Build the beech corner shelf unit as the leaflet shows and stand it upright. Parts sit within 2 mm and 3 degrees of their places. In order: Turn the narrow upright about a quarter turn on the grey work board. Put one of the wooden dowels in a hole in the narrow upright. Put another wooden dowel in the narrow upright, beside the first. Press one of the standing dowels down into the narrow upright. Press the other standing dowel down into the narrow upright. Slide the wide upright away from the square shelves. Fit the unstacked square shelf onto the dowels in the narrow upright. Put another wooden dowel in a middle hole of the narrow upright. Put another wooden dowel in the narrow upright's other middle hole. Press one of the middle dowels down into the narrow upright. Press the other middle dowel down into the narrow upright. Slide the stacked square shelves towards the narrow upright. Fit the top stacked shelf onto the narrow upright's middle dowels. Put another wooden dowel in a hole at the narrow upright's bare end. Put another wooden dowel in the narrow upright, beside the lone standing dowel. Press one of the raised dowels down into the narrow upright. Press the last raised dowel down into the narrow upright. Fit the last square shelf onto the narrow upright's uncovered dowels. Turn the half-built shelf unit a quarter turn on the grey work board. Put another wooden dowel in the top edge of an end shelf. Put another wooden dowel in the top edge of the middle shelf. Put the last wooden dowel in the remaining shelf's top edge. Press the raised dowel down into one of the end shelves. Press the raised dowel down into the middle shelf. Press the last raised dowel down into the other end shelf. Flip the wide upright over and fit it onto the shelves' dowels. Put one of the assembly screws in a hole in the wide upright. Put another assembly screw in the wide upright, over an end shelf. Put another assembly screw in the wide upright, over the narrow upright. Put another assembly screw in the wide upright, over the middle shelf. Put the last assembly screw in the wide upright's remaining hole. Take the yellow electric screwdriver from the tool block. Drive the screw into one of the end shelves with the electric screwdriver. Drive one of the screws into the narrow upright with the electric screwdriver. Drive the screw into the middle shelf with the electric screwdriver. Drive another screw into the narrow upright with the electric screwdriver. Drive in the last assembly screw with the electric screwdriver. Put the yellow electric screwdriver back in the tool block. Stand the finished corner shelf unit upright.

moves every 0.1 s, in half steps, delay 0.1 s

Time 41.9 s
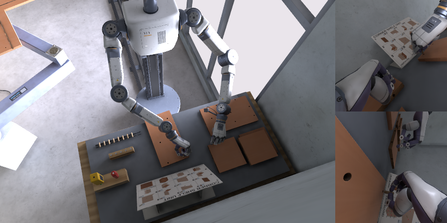C564 R525838335503561421600493498000t518536606i519554608m506544568r491541561l479540555e434773407 L569836357481583448513555583000t521456581i518453624m506457574r490460566l478461560e594784479

R500510500
R500508500
hold
hold
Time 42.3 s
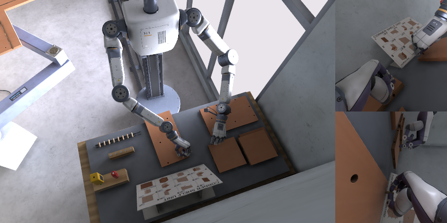C564 R525839335503561421600493498000t517536606i519554608m506544568r491541561l479540555e435774408 L569836357481583448513555583000t521456581i518453624m506457574r490460566l478461560e594784478

hold
L500500500
Ri500497499
Rt501501499i500499499
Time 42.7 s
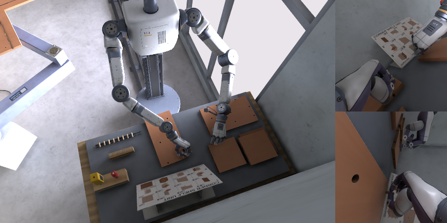C564 R525839335503561421600493498000t517536606i519554608m506544568r491541561l479540555e435774408 L569836357481583448513555583000t521456581i518453624m506457574r490460566l478461560e594784479

Rt500499500i500501500
Rt500497500i500503500
Rt500495502i500505500
Rt500493502i499508500m500500502r500500502l500500501
